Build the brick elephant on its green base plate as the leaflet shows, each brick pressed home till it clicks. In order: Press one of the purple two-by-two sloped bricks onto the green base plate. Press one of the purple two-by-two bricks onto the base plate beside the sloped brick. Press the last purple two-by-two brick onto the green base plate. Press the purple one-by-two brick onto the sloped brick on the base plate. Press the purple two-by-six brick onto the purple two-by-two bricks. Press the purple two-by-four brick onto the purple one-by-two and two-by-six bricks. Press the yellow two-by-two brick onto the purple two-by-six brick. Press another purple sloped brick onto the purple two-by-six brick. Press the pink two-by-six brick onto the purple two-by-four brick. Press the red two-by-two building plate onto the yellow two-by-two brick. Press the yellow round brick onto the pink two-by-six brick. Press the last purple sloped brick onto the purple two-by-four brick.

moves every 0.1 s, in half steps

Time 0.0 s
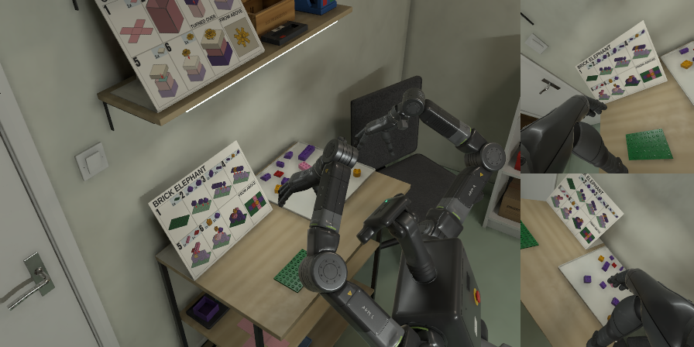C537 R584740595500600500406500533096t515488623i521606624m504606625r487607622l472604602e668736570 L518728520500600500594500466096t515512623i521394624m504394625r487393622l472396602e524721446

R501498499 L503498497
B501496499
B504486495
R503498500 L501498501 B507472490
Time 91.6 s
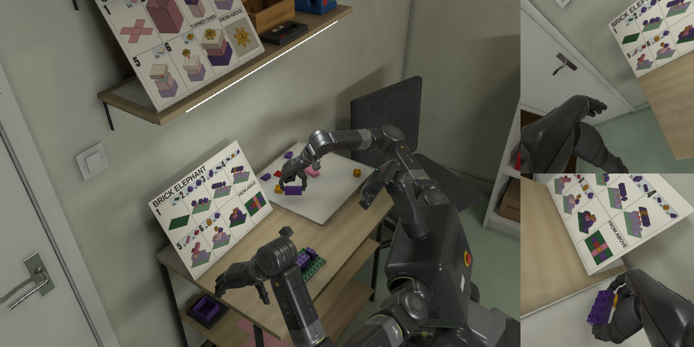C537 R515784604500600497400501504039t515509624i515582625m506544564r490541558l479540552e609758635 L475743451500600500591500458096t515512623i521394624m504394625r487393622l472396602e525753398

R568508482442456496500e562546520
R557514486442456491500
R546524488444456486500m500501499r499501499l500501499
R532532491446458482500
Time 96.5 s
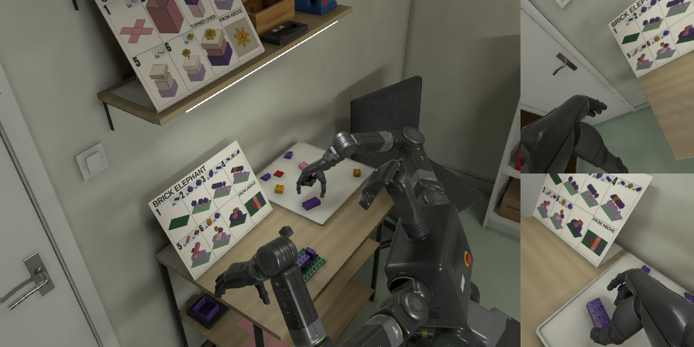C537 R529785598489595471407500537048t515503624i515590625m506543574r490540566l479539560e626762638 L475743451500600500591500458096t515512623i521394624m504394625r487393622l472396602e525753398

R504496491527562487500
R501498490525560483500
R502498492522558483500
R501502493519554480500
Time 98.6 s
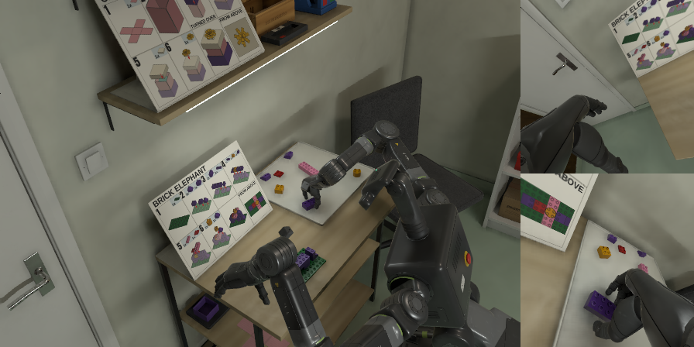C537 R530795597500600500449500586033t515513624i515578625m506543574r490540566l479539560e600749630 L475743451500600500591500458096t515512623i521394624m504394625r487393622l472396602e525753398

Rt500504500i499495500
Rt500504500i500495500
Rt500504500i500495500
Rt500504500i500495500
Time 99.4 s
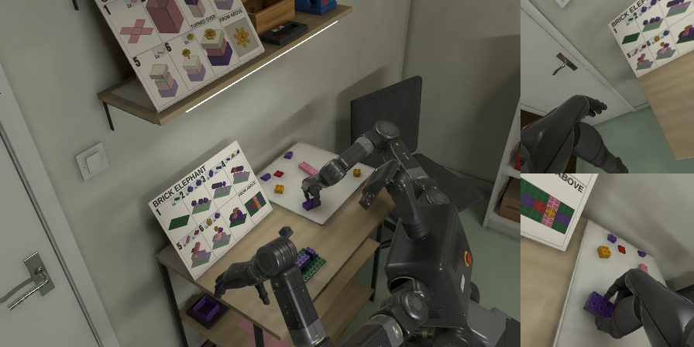C537 R530795597500600500449500586018t515522624i515567626m506543574r490540566l479539560e600749630 L475743451500600500591500458096t515512623i521394624m504394625r487393622l472396602e525753398

Rt500506499i501493498l500500499
Rt501519495i503481493m500500498r500500498l500500498
Rt503532489i506470487m500500497r500500497l501500497
Rt504535487i506468485m500500497r500500497
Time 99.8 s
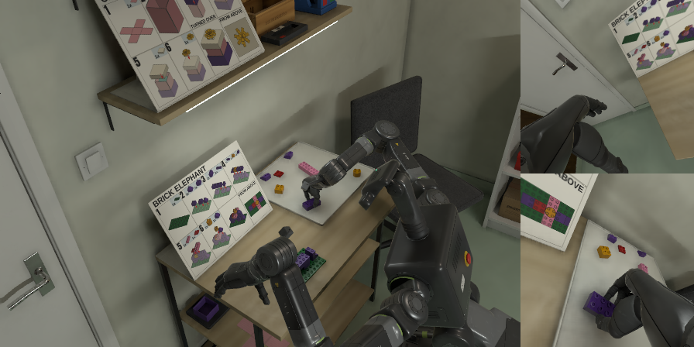C537 R530795597500600500449500586015t515524624i515564625m506544572r490540564l479539558e600749630 L475743451500600500591500458096t515512623i521394624m504394625r487393622l472396602e525753398

Rt504535487i507467485m500500497r500500497l501501497
Rm500500497r500500497
Rm500500497l500500498
Rm500500497r500500497l500500498
hold
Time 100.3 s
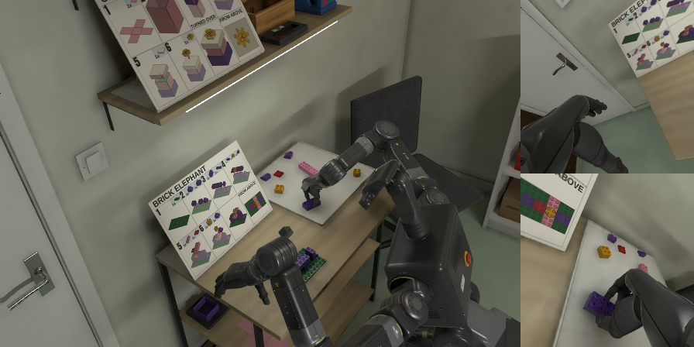C537 R530795597500600500449500586015t515525624i515564625m507544568r490540560l479539554e600749630 L475743451500600500591500458096t515512623i521394624m504394625r487393622l472396602e525753398

R503494501m500500497r500501497l500501498
R503472501
R501448497500498500500m500500497l500501498e503476494
R498426476500494500500e492460482
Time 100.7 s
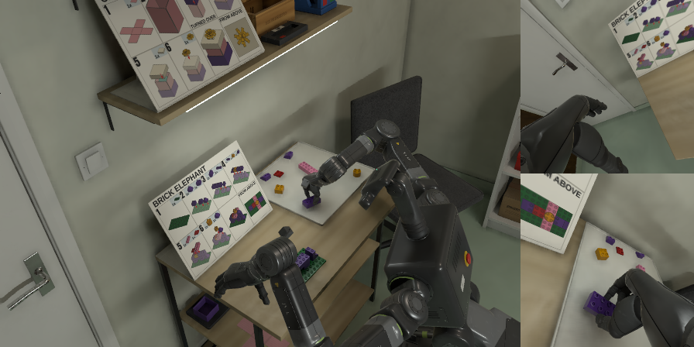C537 R530790597500600500449500586015t515525624i515564625m507544565r490541557l478541552e601747630 L475743451500600500591500458096t515512623i521394624m504394625r487393622l472396602e525753398

R496422449499490498500m500501498r500501499l500501499e476452470
R492434408500486500500e459436452
R487456376500486500500e439430433
R485478357500486500500r499501499e422440420
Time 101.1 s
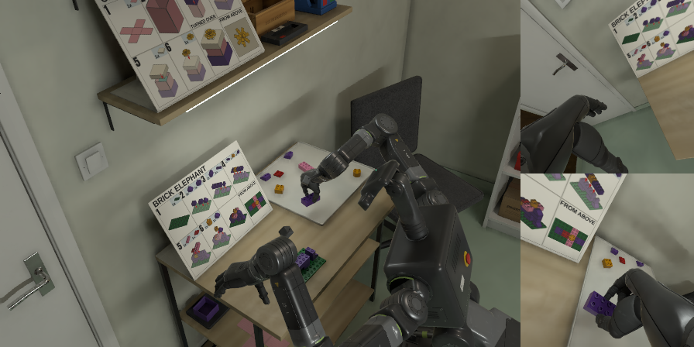C537 R527778582500600500442500582015t515525624i515564625m507545563r490542557l478541551e594736621 L475743451500600500591500458096t515512623i521394624m504394625r487393622l472396602e525753398

R485492352499486498500e415456410
R484498355500484500500
R486498354498484501500
R487498360498484501500
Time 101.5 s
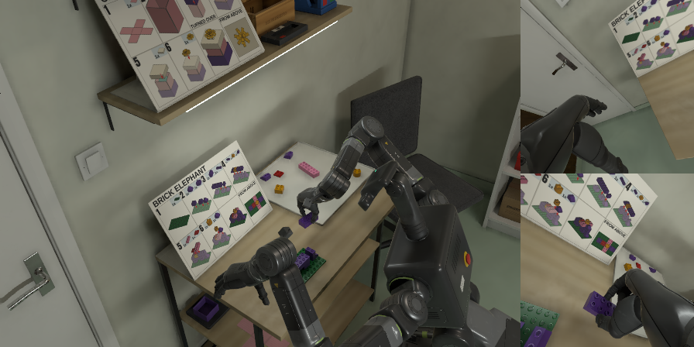C537 R523778554500600501435500576015t515525624i515564625m507545563r490542556l478542551e577728604 L475743451500600500591500458096t515512623i521394624m504394625r487393622l472396602e525753398

R490502372498484501500e442486406
R491506390498484501500e454490415
R493510410498486501500
R495518438498488501500
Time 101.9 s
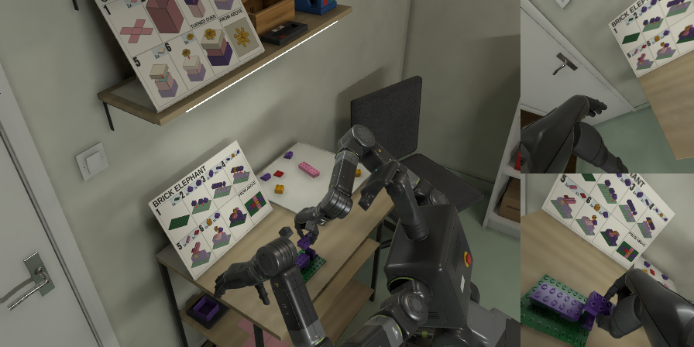C537 R520778533500600501428500569015t515525624i515564625m507545563r490542556l478542551e567726588 L475743451500600500591500458096t515512623i521394624m504394625r487393622l472396602e525753398

R498526464498490501500
R499518487
R502508495
hold
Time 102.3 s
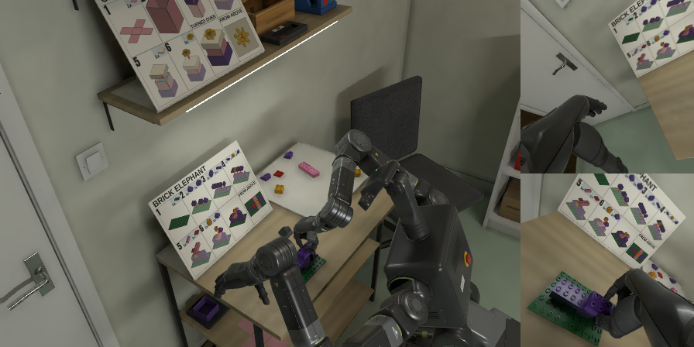C537 R519782527500600500424500565015t515525624i515564625m507545563r490542556l478542551e564728585 L475743451500600500591500458096t515512623i521394624m504394625r487393622l472396602e525753398

hold
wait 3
R502498503
hold
hold
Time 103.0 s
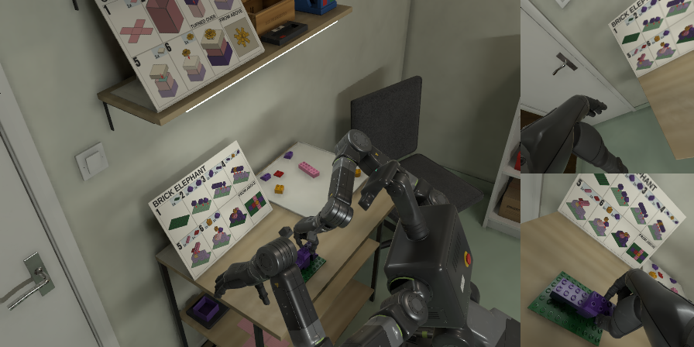C537 R519783527500600500424500565015t515525624i515564625m507545563r490542556l478542551e564728585 L475743451500600500591500458096t515512623i521394624m504394625r487393622l472396602e525753398

hold
R502498503500498500500
R500500504500494500500
R499502503
R501502502
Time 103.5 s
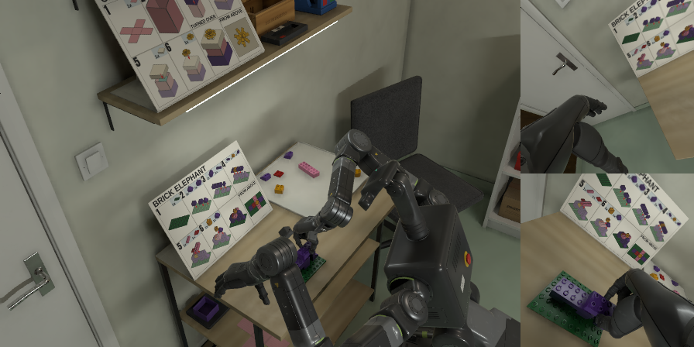C537 R519783527500600500423500563015t515525624i515564625m507545563r490542556l478542551e564728586 L475743451500600500591500458096t515512623i521394624m504394625r487393622l472396602e525753398

R503504501
R503506501
R503516501
R503524501
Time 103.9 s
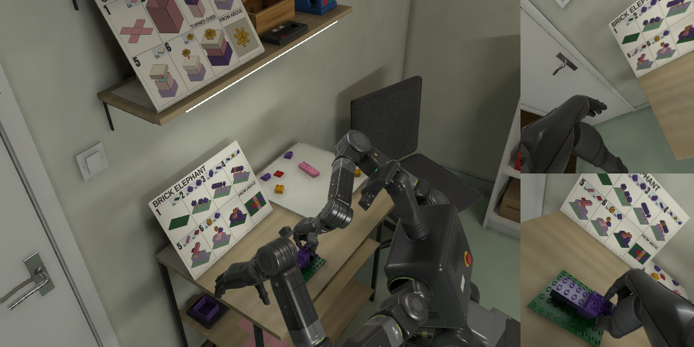C537 R519785527499600500423500564015t515525624i515564625m507545563r490542556l478542551e564729586 L475743451500600500591500458096t515512623i521394624m504394625r487393622l472396602e525753398

R503526501
R502524499
hold
R503516501
R503508501
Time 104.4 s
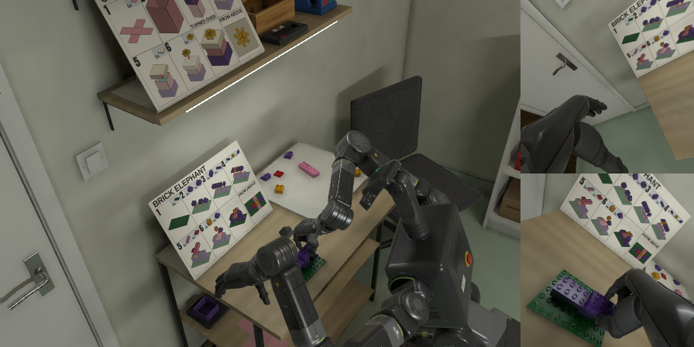C537 R519786527499600500423500564015t515525624i515564625m507545563r490542556l478542551e563730586 L475743451500600500591500458096t515512623i521394624m504394625r487393622l472396602e525753398

R503500501
R503500501
hold
hold
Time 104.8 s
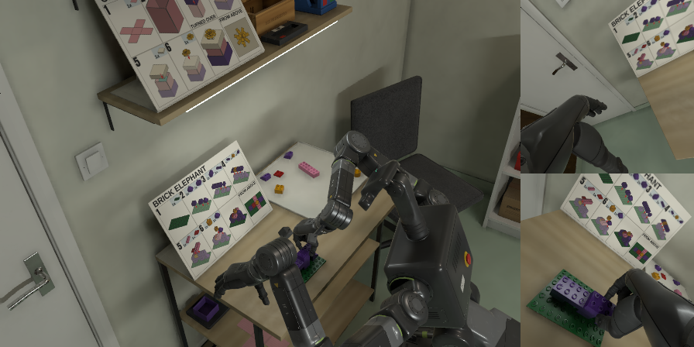C537 R519785527500600500423500564015t516525624i515564625m507545563r490542556l478542551e563730586 L475743451500600500591500459096t515512623i521394624m504394625r487393622l472396602e525753398

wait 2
R503500501t501518495i503482494
R503498501t500499500i500499500
R503496501i500501500
Rt500499500i500501500
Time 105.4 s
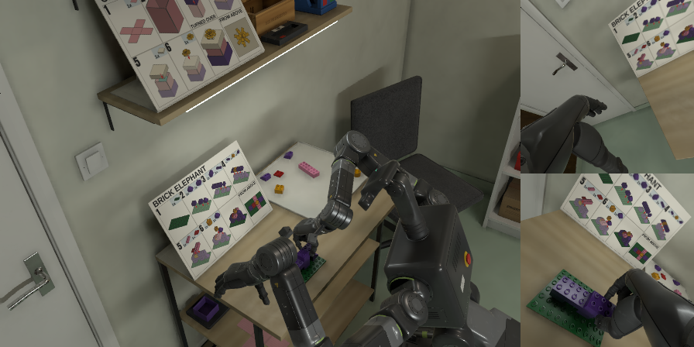C537 R519785527500600500423500564017t516523624i515566625m507545563r490542556l478542551e563730586 L475743451500600500591500458096t515512623i521394624m504394625r487393622l472396602e525753398

R503496501t500499500i500502500
R503490501t500498500i500502500
R503472501t500493500i500509500m500499504r500500503l500499501
R501456506500498500500t500494500i500509500m500498507r500499504l501498505e516480505
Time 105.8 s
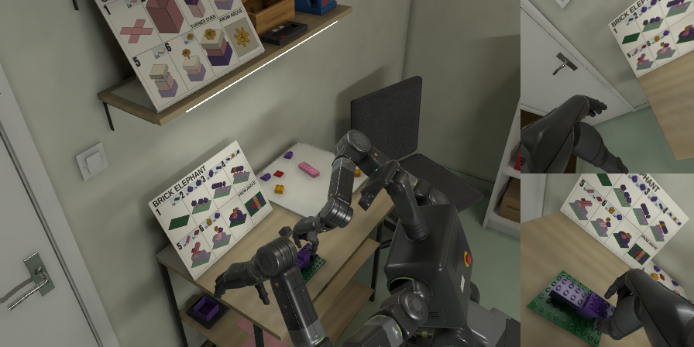C537 R519782527500600500423500563025t515518624i515572626m507544565r490542557l478541552e564729586 L475743451500600500591500458096t515512623i521394624m504394625r487393622l472396602e525753398

R495450535500494500500t500496500m500499509r500498508l500499504
R487458570500490500500t499500500l500499503
R479472604500488500500m499501504l500500502
R474486625500486500500t500501500m499500502r500500502
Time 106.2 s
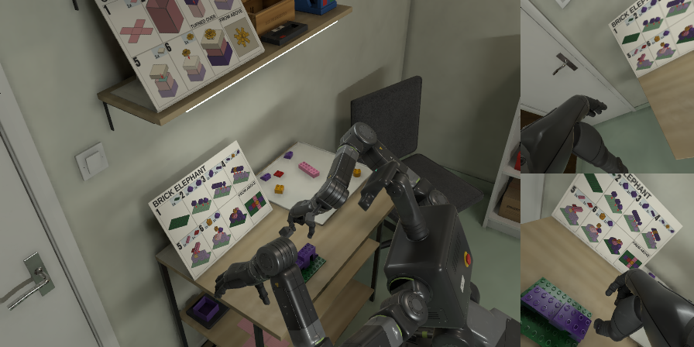C537 R516775541500600500419500558029t515517624i515577625m506543573r490540564l478540556e570728596 L475743451500600500591500458096t515512623i521394624m504394625r487393622l472396602e525753398

R470494639500486500500m500500502r500500502l501500502e553538601
R470496641500486500500e559540595
R470498641500486500500l500500502e563540586
R471498640501486502500l500500502
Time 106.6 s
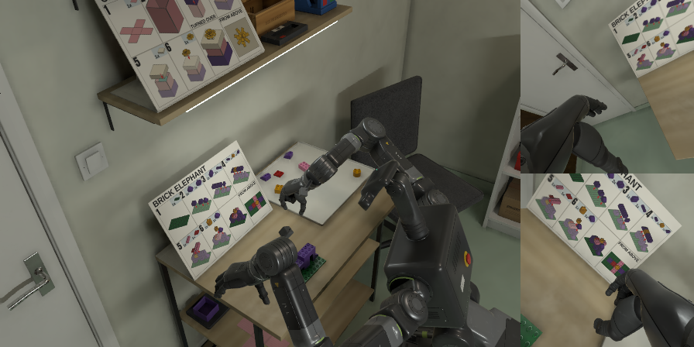C537 R511775568501600499413501550028t515517624i515577625m506543574r490540566l478540558e582735614 L475743451500600500591500458096t515512623i521394624m504394625r487393622l472396602e525753398

R471500640501484502500
R470498641501484502500
R470498641500484500500
R470500639500486500500e538534534
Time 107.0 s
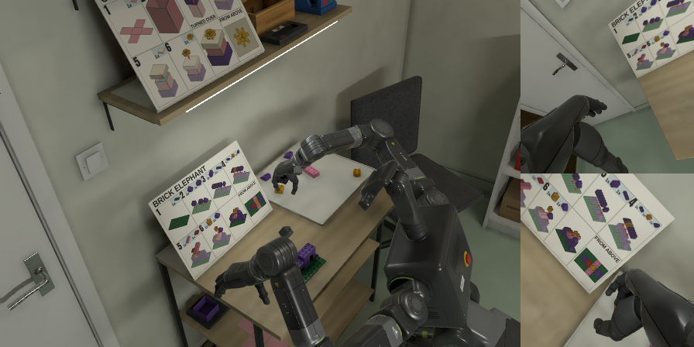C537 R506775592501600500409501542028t515517624i515577625m506543574r490540566l478539560e593744625 L475743451500600500591500458096t515512623i521394624m504394625r487393622l472396602e525753398

R472510633501486502500e532532528
R475520622501486502500e524536523
R481540600501486502500e514542520
R486550572501486502500e512538516
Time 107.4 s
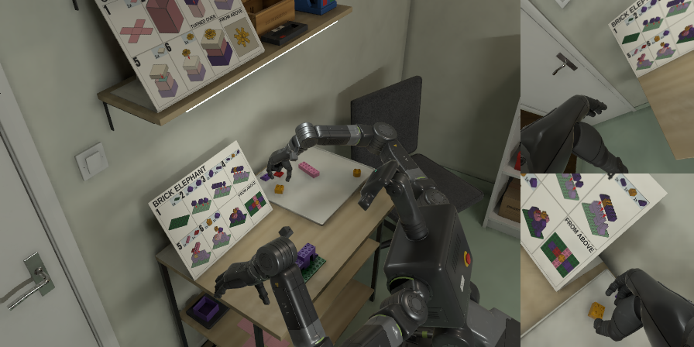C537 R501780617501600500405501532028t515517624i515577625m506543574r490540566l478539560e598751630 L475743451500600500591500458096t515512623i521394624m504394625r487393622l472396602e525753398

R493556541501488502500e507532512
R498550517501492502500e508526509
R502532503
R503514501500498500500
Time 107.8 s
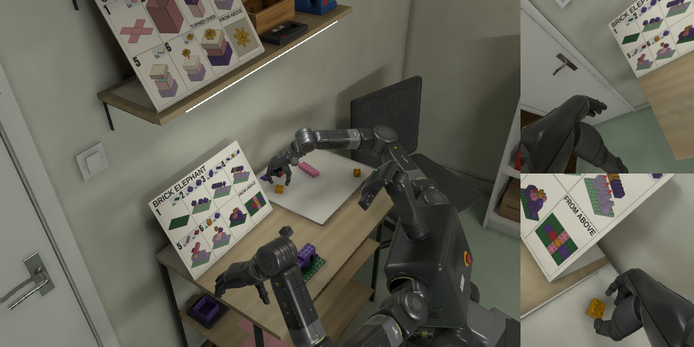C537 R500789621500600500404500527028t515517624i515577625m506543574r490540566l478539560e600756632 L475743451500600500591500458096t515512623i521394624m504394625r487393622l472396602e525753398

hold
hold
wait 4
R502496499
hold
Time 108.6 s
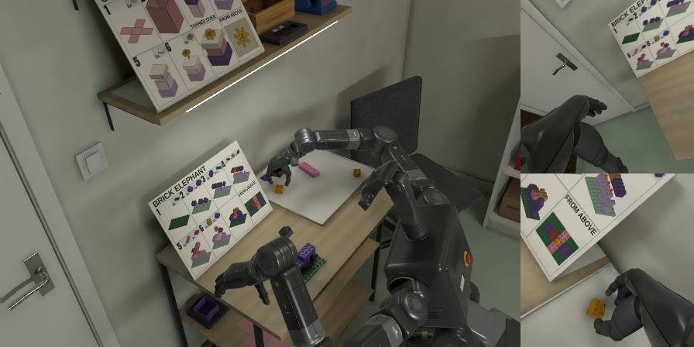C537 R500789621500600500404500527028t515517624i515577625m506543574r490540566l478539560e600756632 L475743451500600500591500458096t515512623i521394624m504394625r487393622l472396602e525753398

hold
hold
R503512501t500503500i500497500
R503526501t500505500i500495500
R503532501t500505500i500494500
